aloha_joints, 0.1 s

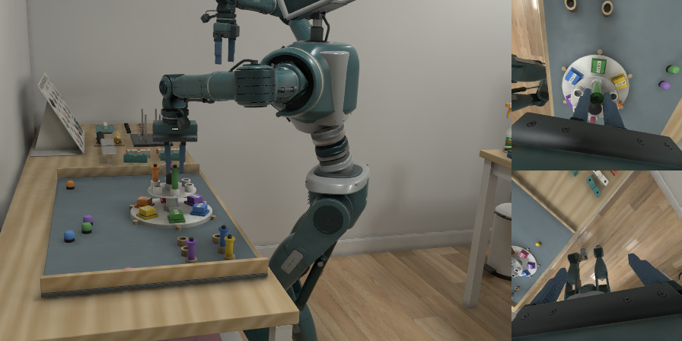R joints 139 42 -109 106 -52 96 -120, 378 -174 389, 0 0 -100, 0 -100 0, 110. L joints 46 98 -52 130 -89 83 -28, 295 387 156, 0 0 -100, 89 46 0, 23. Torso joints 400. Base. Camera -329 1688 557, 29 -92 -27, -95 -31 4
[0.805, 1.710, -0.901, 2.276, -1.555, 1.443, -0.495, 0.20, 2.422, 0.733, -1.898, 1.847, -0.911, 1.674, -2.099, 1.00, 0.400, 0.000, 0.000, 0.000]

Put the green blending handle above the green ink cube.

[0.796, 1.708, -0.911, 2.276, -1.569, 1.430, -0.492, 0.13, 2.422, 0.733, -1.898, 1.846, -0.911, 1.674, -2.099, 1.00, 0.400, 0.000, 0.000, 0.000]
